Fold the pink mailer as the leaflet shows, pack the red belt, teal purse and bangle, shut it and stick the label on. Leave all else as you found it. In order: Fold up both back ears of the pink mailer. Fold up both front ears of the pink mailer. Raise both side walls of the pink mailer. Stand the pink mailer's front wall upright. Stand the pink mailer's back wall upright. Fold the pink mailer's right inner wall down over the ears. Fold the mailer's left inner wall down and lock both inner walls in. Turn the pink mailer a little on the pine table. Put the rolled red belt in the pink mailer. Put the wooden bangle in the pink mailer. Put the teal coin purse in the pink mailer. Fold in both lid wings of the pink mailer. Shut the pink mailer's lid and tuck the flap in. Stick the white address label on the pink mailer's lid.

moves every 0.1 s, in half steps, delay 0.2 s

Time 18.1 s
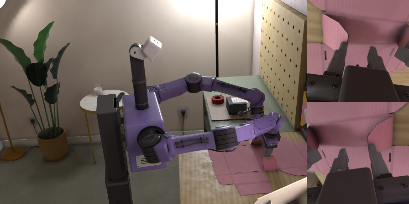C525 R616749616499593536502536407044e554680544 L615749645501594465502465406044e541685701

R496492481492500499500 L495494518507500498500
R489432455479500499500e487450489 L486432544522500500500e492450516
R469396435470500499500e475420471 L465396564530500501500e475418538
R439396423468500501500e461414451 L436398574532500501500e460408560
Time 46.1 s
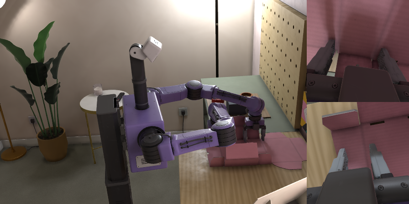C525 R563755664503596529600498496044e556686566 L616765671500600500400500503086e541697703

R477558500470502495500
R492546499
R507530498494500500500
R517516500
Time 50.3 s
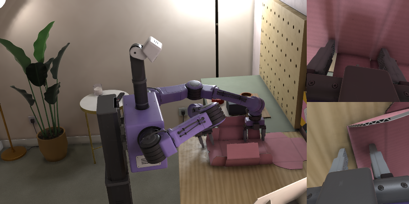C525 R553763664526596499596474496044e549677588 L617765671500600500400500503086e541697703

R536464501502500522500e514510469
R540448500507500526500e517510461
R551450500521500523500e523514438
R560456499535500520500e528524414
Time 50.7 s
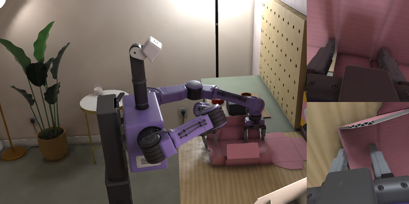C525 R557761663518598499598481498046e550679585 L617765671500600500400500503086e541698703

R562468500548500514500
R560480499554498510500
R550490498555498506500
R539496498551498502500
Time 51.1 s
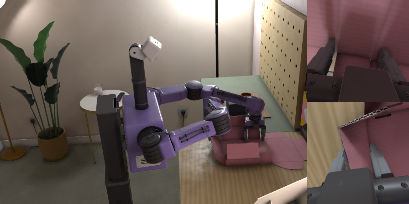C525 R563753663505599513600496496046e554682574 L617765671500600500400500503086e541698703

R526500499536500501500
R516500497522500500500
hold
L497526501500502500500
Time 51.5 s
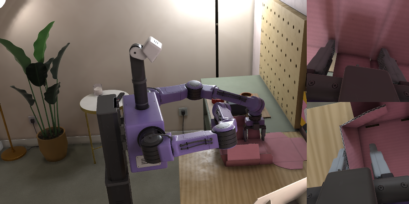C525 R568752663501593538600500497045e557689559 L617765671500600500400500503086e541697703

hold
hold
R506502500500500500460
R506502500500498500460
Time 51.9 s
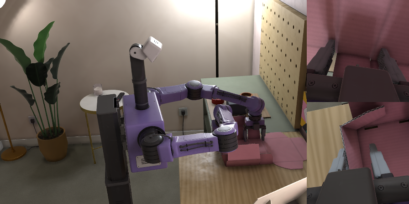C525 R569751663501590544600500497045e557690557 L617765671500600500400500502086e541697703

R507506498500498500460e501508498
R507512498498500499488e501510498
R507514498
hold
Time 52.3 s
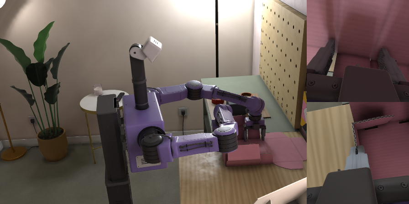C525 R569751663501590544600500498003e557690557 L617765671500600500400500502086e541697703

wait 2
L502512501500502500500
L506496502500500500500
L507474511
L507454522
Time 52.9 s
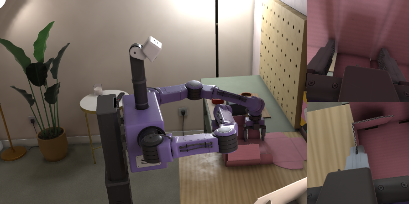C525 R569751663501590544600500498002e557691557 L617765671500600500400500502086e541697703

R504514500 L507448533e491480522
L502462539
L499482532
L495494519
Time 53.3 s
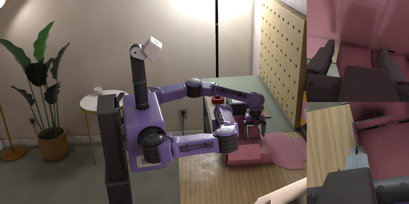C525 R569751663501590544600500497002e557691556 L617759674500600500400500502086e540695705

L488500508
L484500503
L478492502
L476482502
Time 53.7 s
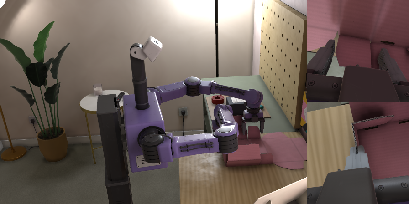C525 R569751663501590544600500497002e557691556 L616757677500600500400500502086e539694709

L468474501
L461470500
L454468502500500506500
L450470502501500509500
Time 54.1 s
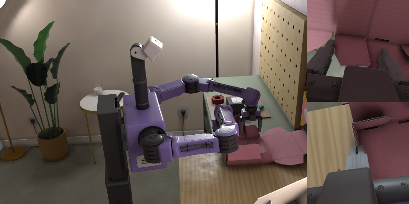C525 R569751663500590544600501498002e557691556 L613754677501600500400501502088e537691713

L444474500499500513500e483484528
L441480497501500515500
L434490494500500517500
L433498492
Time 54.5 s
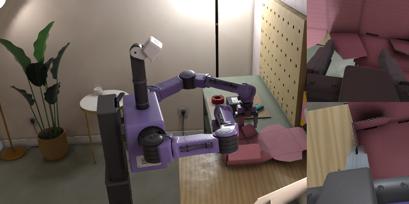C525 R568751663499590545600501499003e557691556 L606747677501600500400501502088e534687718

L435510490
L440518490498500506500
L443528491497502501500e472510539
L451534494497502497500
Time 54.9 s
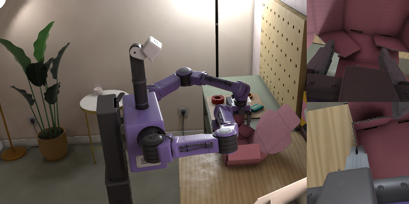C525 R568751663500589545600501499003e557691556 L596744676498600501400498502087e530684723

L465534495
L482532497
L493528497498500506500
hold
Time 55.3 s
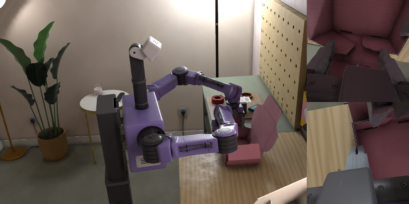C525 R568751663500589545600500499003e557691556 L589746676503600501400503502086e525684729

L502524501
hold
hold
L497522501
L491522501
